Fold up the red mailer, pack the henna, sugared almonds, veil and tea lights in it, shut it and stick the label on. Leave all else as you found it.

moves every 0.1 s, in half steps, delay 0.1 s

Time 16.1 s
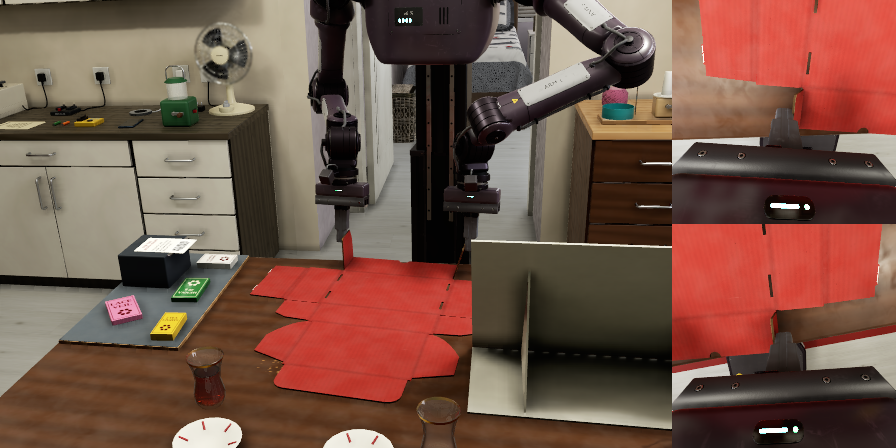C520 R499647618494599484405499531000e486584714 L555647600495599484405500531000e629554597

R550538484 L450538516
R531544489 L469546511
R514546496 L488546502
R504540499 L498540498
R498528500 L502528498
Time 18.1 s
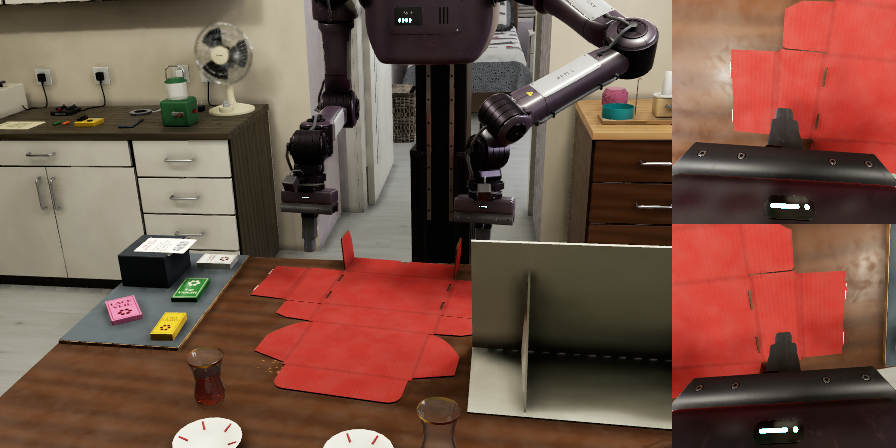C520 R474644594495599484405500531000e494588688 L562644565495599484405500531000e630546593

R447534423 L498534409e457506487
R453532431 L497532415e455506487
R458528440 L496528426e456506489
R469520456 L498520448
R481512473 L499512468
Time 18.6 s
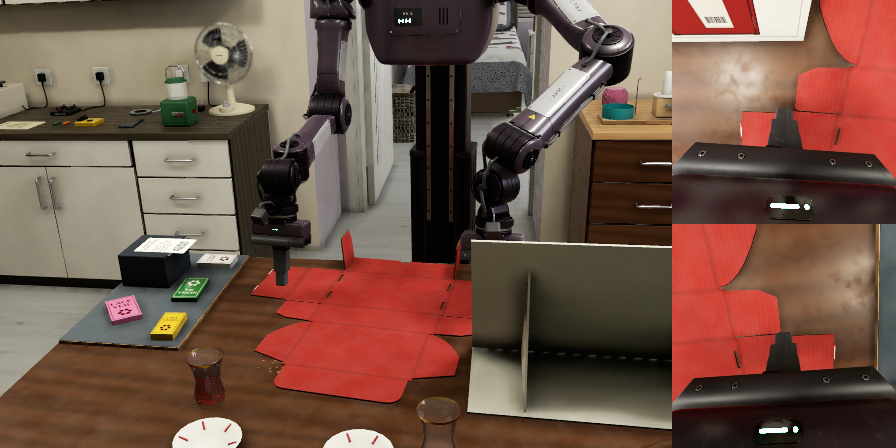C520 R461653575495599484405500531000e488585668 L561652543495599484405500531000e618548590

R492506489 L499506484
hold
hold
hold
hold
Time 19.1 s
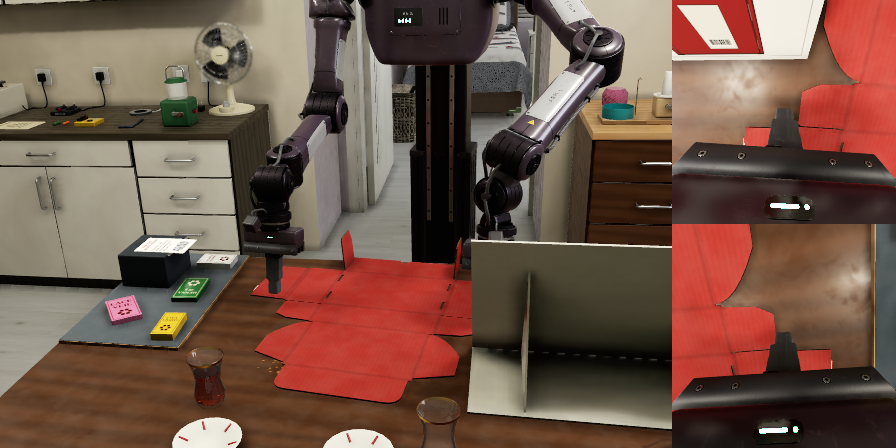C520 R459653573495599484405500531000e487584667 L561653540495599484405500531000e616548590

hold
R498504498 L500504500
hold
L500504498
R500504498
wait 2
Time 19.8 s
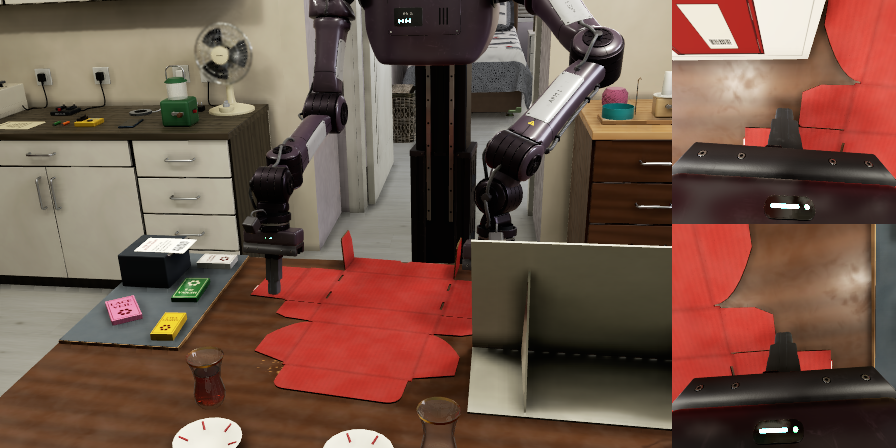C520 R459654573495599484405500531000e487584667 L561653540495599484405500531000e616549590

R493504495 L494504499
R489508492 L488510498
R493522493 L489524498
R500536498 L494536499
R502534498 L496534499
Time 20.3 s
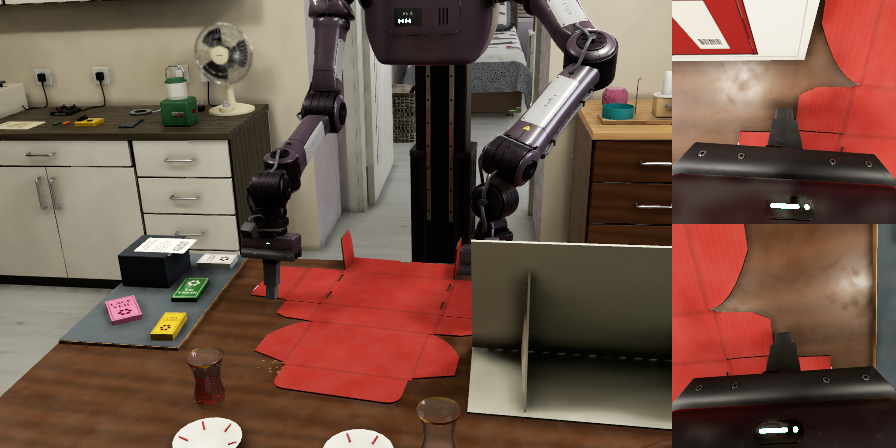C520 R458658572495599484405500531000e486583665 L559658540495599484405500531000e612551590

R502526498 L496526499
R506514497 L492514501
R510508496 L490508502
R513508494 L486508504
R515506494500498498500 L483506505
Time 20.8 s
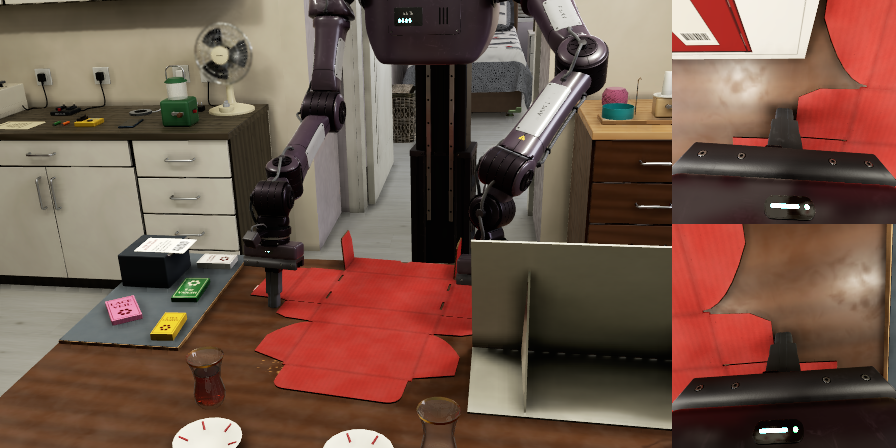C520 R460660571494598484405500531000e486583663 L558660540496598483405501531000e610552591

R511498494 L484498503
R508486497 L486486502
R512466496 L486464502
R517454495 L481452505
R521458493 L477456506
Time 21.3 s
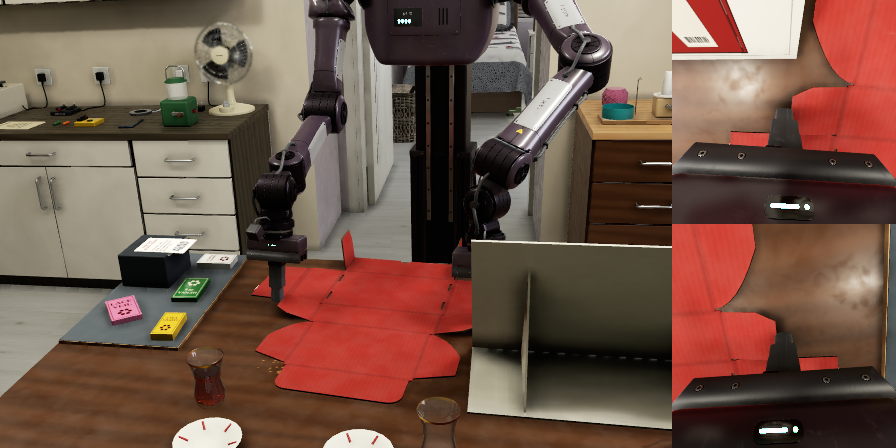C520 R461654571494598483405500531000e487584665 L556654541496599483405501531000e612550590

R517474493 L478472503e503484493
R502494498 L494492499
R486512502 L509510494
R479532505 L521532493
R479544505 L521544491
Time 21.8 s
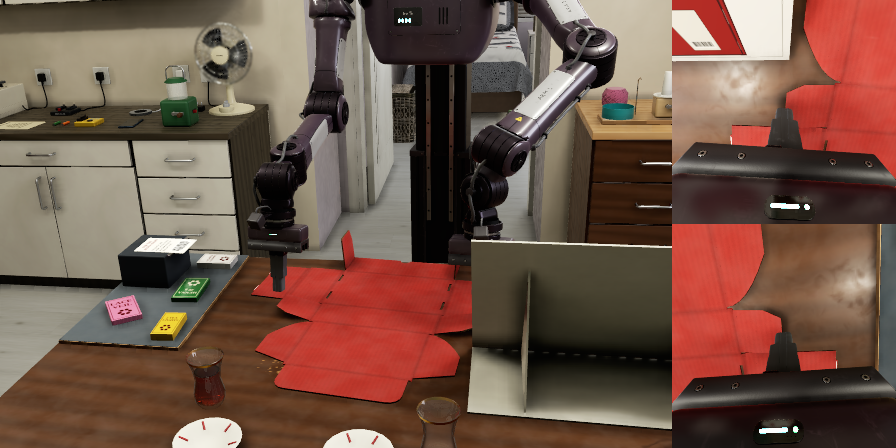C520 R461653571495598483405500530000e487584665 L557653541495599484405500531000e613549590

R488542502 L511542494
R497532496 L500532498
R507512495 L488512502
R517492493 L483494505
R527468492 L475468506
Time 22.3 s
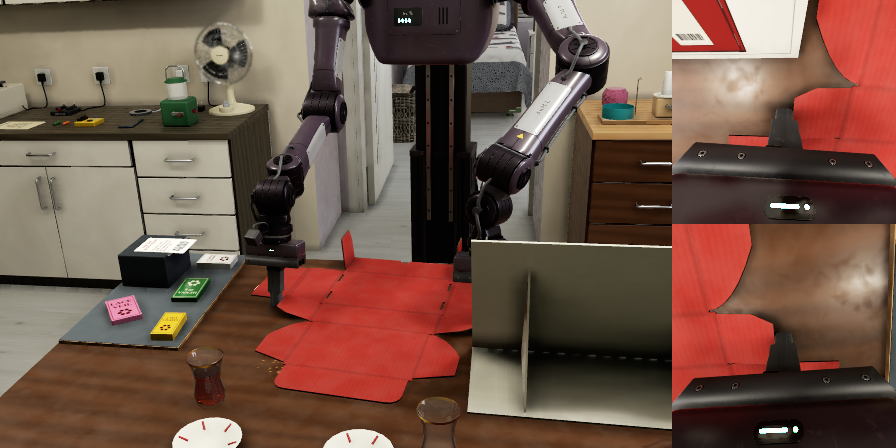C520 R460658571495598483405500531000e487583664 L557659541495599484405501531000e610552591

R539452488 L461448510
R556450481 L440446516
R571462477 L424458520e470486489
R581486473 L415482524
R575502472 L421502523
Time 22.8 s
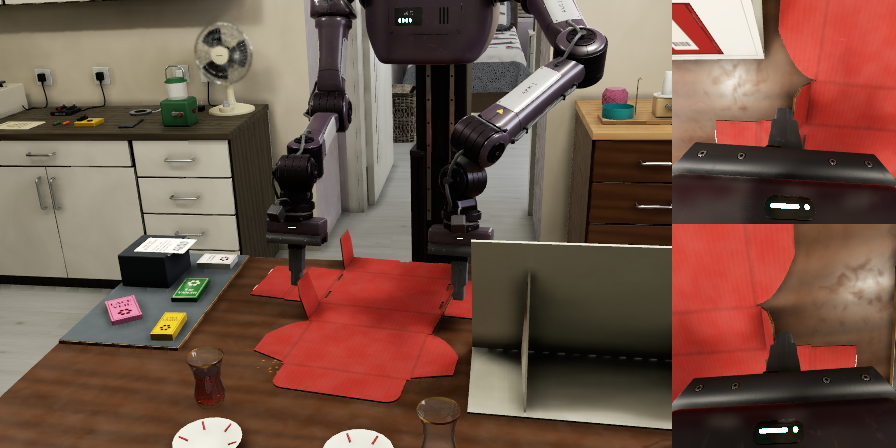C520 R477647566495598483405500530000e491584664 L540647546495599484405500531000e605548588

R569518477500500500500 L428520521
R556534483 L442536517
R537546488 L463546510
R515550494 L485550504
R504544497 L496544499
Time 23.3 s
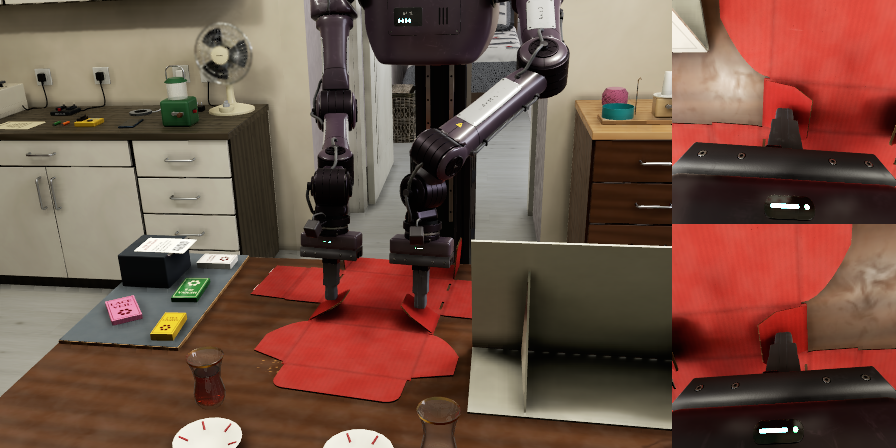C520 R488656562494598483405500530000e494582659 L529656550495599484405500531000e591553592

R498532498 L502532498
R496506499 L503506495
R492488501 L508486497
R486460502 L511458494e535478480
R482432503 L517432491e547468474
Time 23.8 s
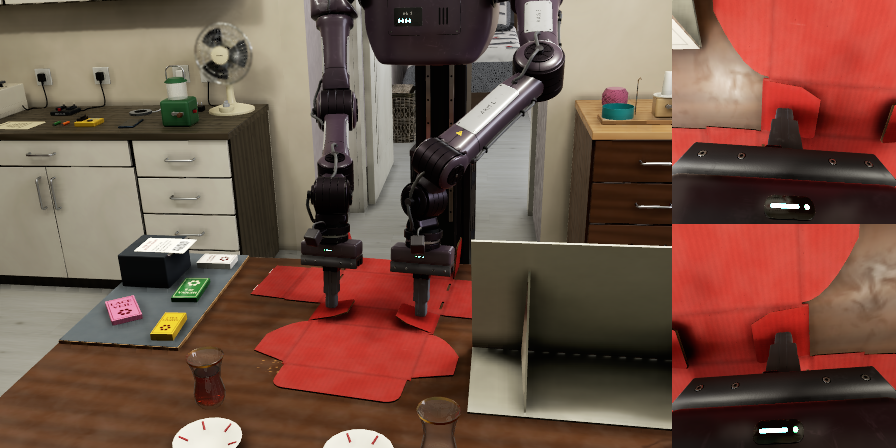C520 R487654563495598483405500530000e494582660 L530654549495599484405500531000e593552591

R467424511 L531424489e559468478
R452432520 L549432488e568470483
R444458533 L564456494e573478490
R440484546 L574482505e581488501
R439504560 L585502515e587494511
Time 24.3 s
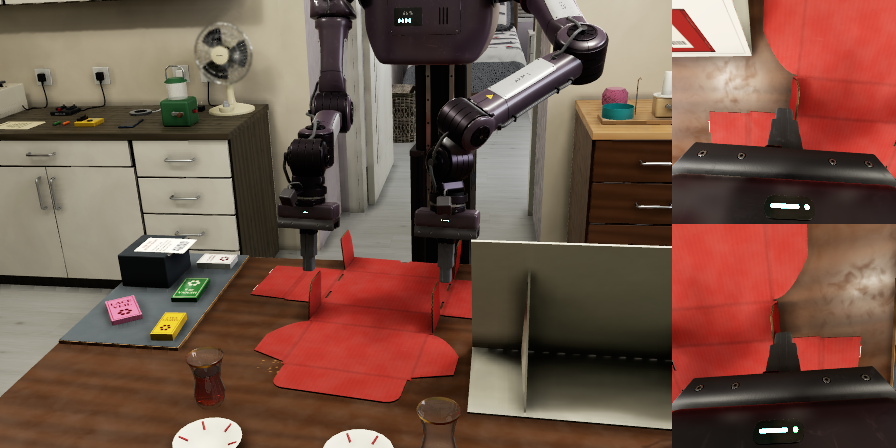C520 R474639571495598483405500530000e491585669 L545639548495598483405500531000e612546588

R436514569 L593514522e588494518
R437524573 L593526526e585494525
R439532572 L589532524
R440540570 L589540522
R444542568 L585544523
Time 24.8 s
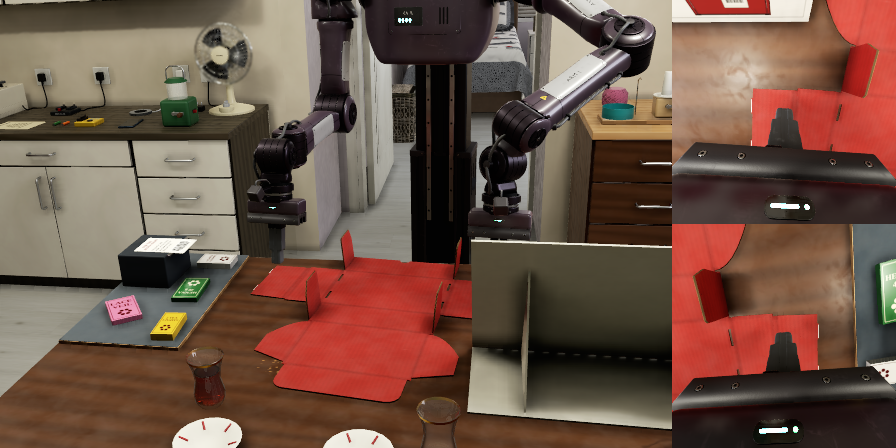C520 R457646591495598483405500530000e493588683 L571645555495599484405500531000e635545595

R449540561 L578540522
R454536554 L568534520
R466528540 L549526513
R479518524 L528518508
R489510510 L512510502
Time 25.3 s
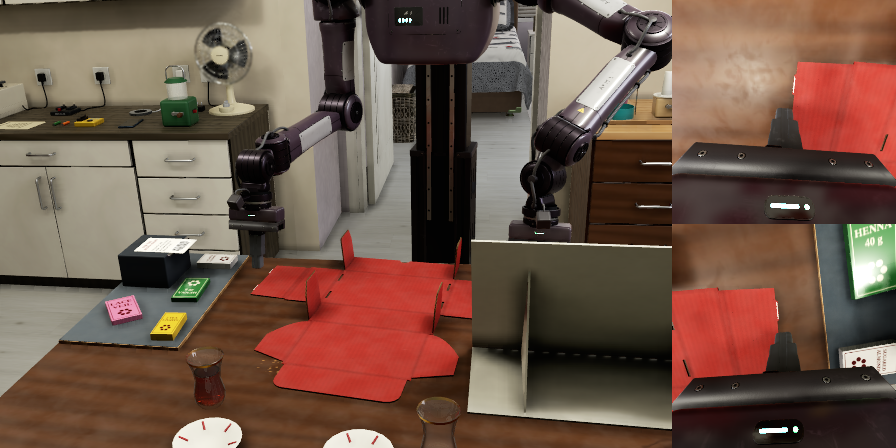C520 R447653604495598483405500530000e496588689 L587653560495598484405500531000e645544601

hold
hold
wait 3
L497500496
hold
hold
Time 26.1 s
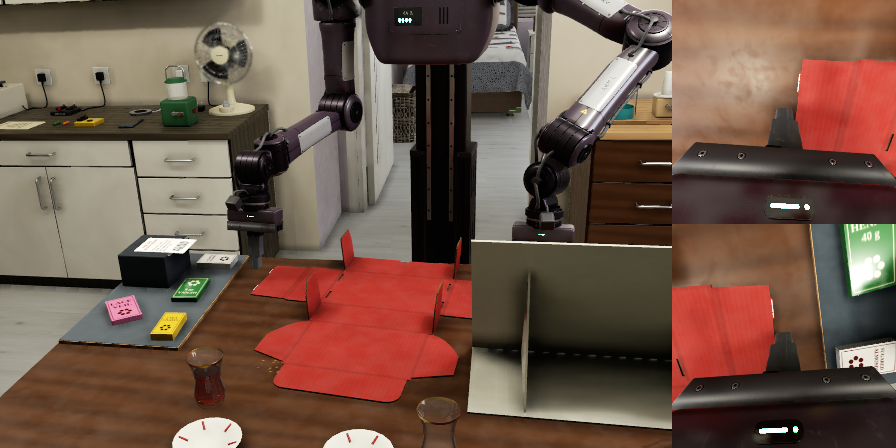C520 R447654605495598483405500530000e496588689 L587653560495599484405500531000e645544601

L498502500
hold
R498504498 L498504500
R500518498 L498518498
R500530500 L498530498
R500534500 L496536501
R502534500 L496534501e487510496
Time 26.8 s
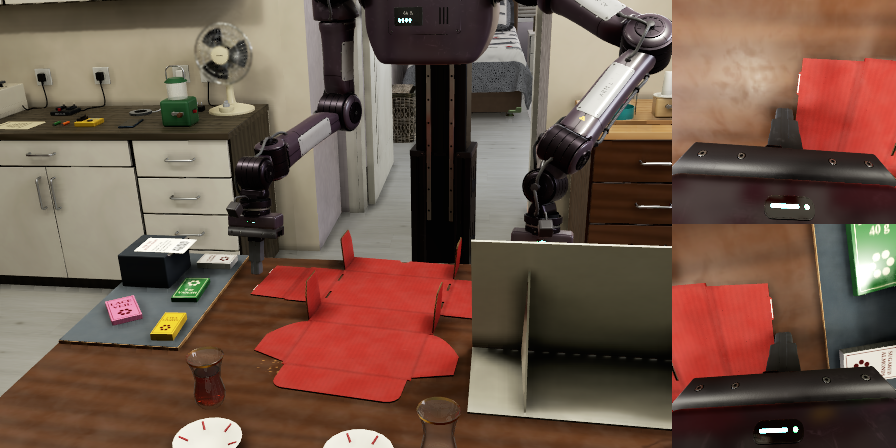C520 R447659605495598483405500530000e495588689 L587659560495599484405500531000e643546601

R506522497 L494522501
R507508495 L490506502
R513508494 L484506503
R515506494 L482506503
R511500494 L482498503
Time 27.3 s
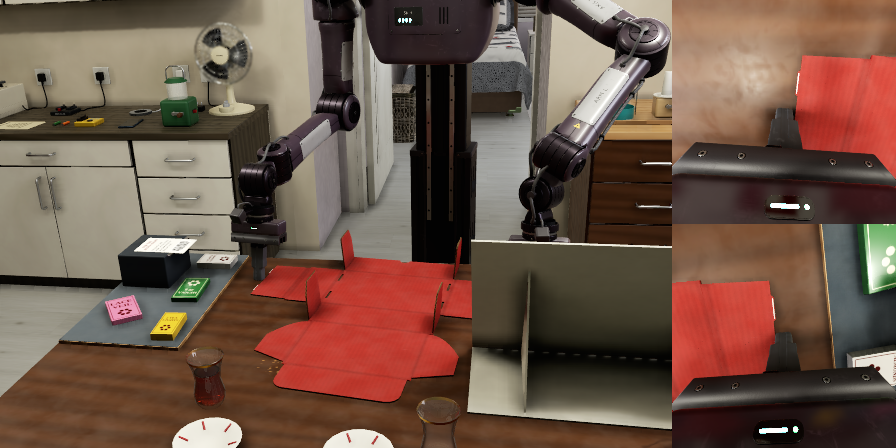C520 R448660605494598484405499530000e494588690 L586660560496599483405501531000e641547600

R507490495 L486488502
R510474496 L488472502
R515462496 L483462505
R525456492 L473454506
R533456489 L463452510
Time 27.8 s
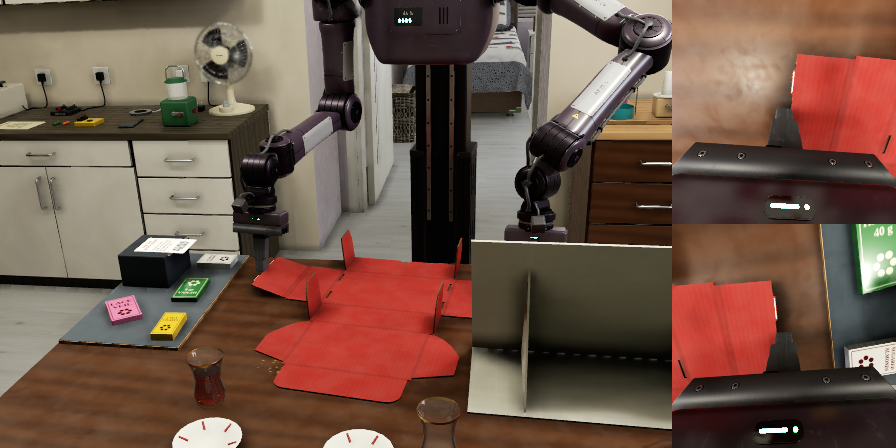C520 R450652604493598484405499531000e496588691 L584653561496599483405501531000e643544600

R531466489 L465462508
R523480490 L472476504
R509490494 L486488500
R500492498 L496490499
R492492501 L504490497
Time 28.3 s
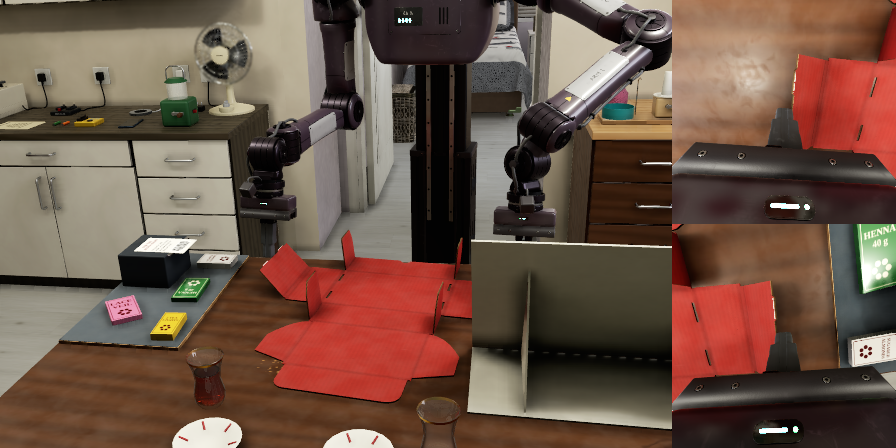C520 R454646603494598484405499530000e497588692 L580646562495599484405501531000e644543599

R492492501500500498540 L505492495500500502540
R494496501500500498540 L504496497500500502540
R498500498500500500540 L502498498500500500540
R498502498500500500540 L500502498500500500540
R498502498500500500540 L498502498500500500540
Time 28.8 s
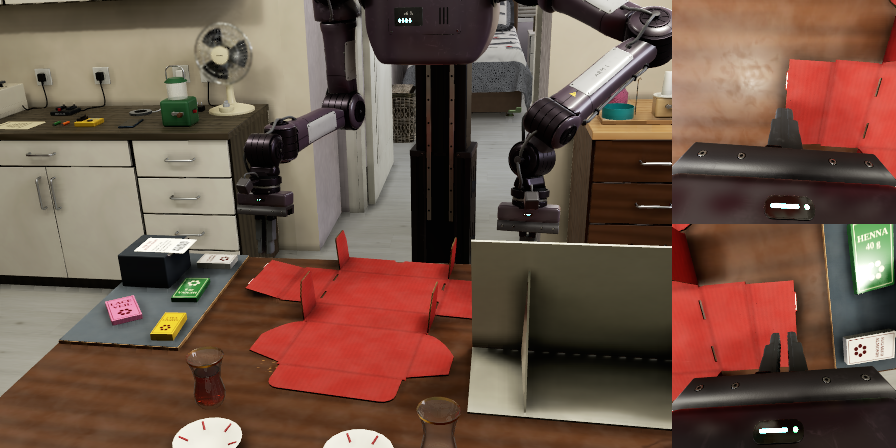C520 R453644603495598483405500530023e498588691 L581644562494598484405500531006e645542600

R500502498500500500529 L498502498500500500540
L498502498500500500532
hold
hold
hold
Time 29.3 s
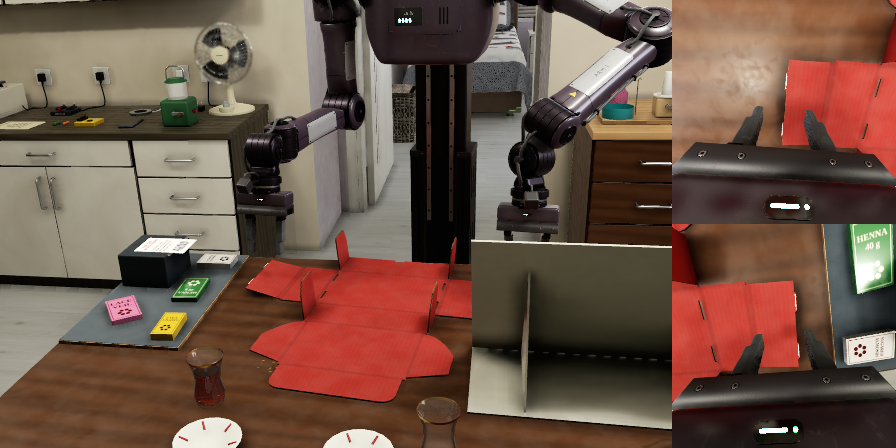C520 R453644603494598483405500530052e498588691 L581644562494598484405500531053e645542600

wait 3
R498504498e492500501
R500512498499500496500e499500496 L498512500503500504500
R502524498498500490500 L494524501504500510500
R507544495495500483500 L492544501505500517500
R511560494492500475500 L488558500508500523500e504512510
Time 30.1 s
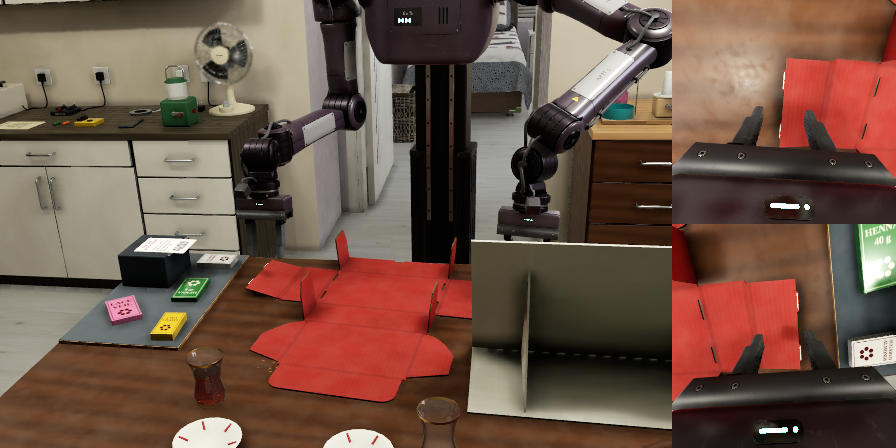C520 R454649603502598481405507530052e500588687 L580649563487598486405492531053e646544601

R512554496492500477500 L488554502507500521500
R507538495496500485500 L490536500504500515500
R511520494497500492500 L486518504502500510500
R519504493 L479502505
R523482494e504502514 L477482506500500500500
